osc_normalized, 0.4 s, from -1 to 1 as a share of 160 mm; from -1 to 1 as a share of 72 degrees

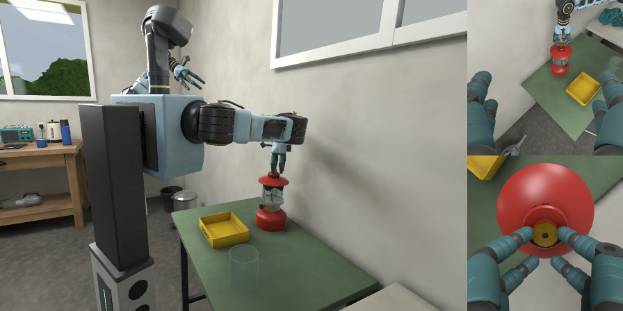R 582 -113 287, 0 0 -100, 93 37 0, 23, tips 19 -19 132, 19 20 131, -19 14 130, -19 -15 130. L 469 341 675, 35 -71 -62, -92 -39 -7, 112, tips 19 66 131, 19 -66 131, -19 -66 131, -19 66 131. Base. Camera -348 -670 600, 72 65 -23, 67 -74 2

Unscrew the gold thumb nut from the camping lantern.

[-0.083, -0.005, -0.001, -0.004, 0.002, -0.585, 0.35, 0.001, -0.042, 0.002, 0.000, 0.041, 0.001, 0.000, 0.060, 0.001, 0.000, -0.054, 0.001, 0.000, 0.000, 0.000, 0.000, 0.000, 0.000, -1.00, 0.000, 0.000, 0.000, 0.000, 0.000, 0.000, 0.000, 0.000, 0.000, 0.000, 0.000, 0.000, 0.000, 0.000, 0.000]
